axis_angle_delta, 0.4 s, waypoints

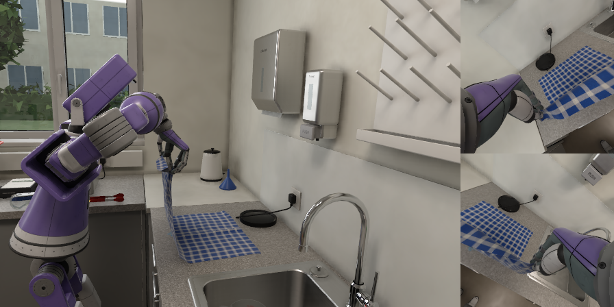R 335 -166 1258, -19 -1 -98, 98 -1 -19, 0, tips 13 42 124, 22 48 125, 6 51 126, -12 47 122. L 335 241 1231, -19 0 -98, -98 -2 19, 0, tips 13 -39 125, 20 -51 126, 4 -52 125, -12 -47 122. Camera 220 -1231 1524, 28 94 -19, 96 -28 4

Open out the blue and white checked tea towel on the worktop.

right position: -3.4 0.0 -5.3; rotation: 0.02 1.00 0.10 9.3; thumb: 0.6 3.1 -1.6; index: -0.2 -1.7 -0.9; middle: -0.1 -1.0 -0.6; ring: 0.0 0.1 0.0
left position: -3.5 0.0 -5.3; rotation: -0.03 0.99 -0.10 8.9; thumb: 0.4 -2.4 -1.0; index: -0.1 1.5 -0.6; middle: 0.0 0.6 -0.3; ring: 0.0 -0.1 0.0
